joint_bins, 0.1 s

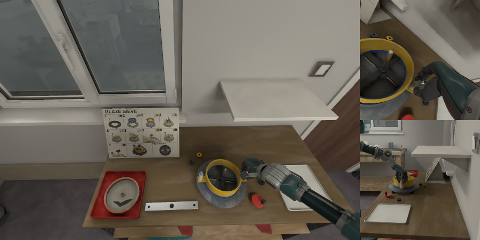R joints 2 63 -33 101 28 -38 44, 460 -340 110, 0 -1 -100, 100 -2 0, 15, tips 15 29 124, 24 60 126, 6 59 125, -10 43 56, -22 41 51. Torso joints 856. Base. Camera 133 -9 820, 71 -3 -71, -4 -100 0

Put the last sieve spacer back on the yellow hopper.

128 129 128 129 128 127 128 50 128 127 128 128 128 128 128 129 128 128 128 128 128 128 128 128 128 128 128
